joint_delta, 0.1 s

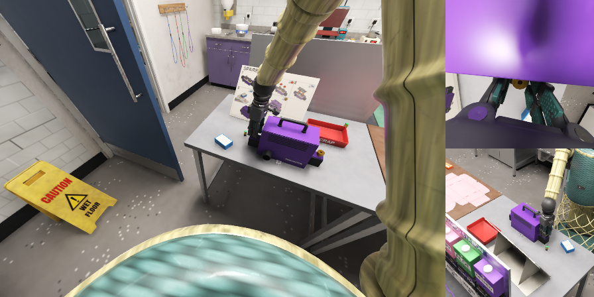R joints 146 -13 10 104 7 -41 125, 718 -38 887, 0 0 -100, -91 43 0, 34. Torso joints 513. Base. Camera 129 14 1361, 68 13 -73, 18 -98 0

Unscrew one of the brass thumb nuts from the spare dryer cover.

R499501501500498500497482 B500500500
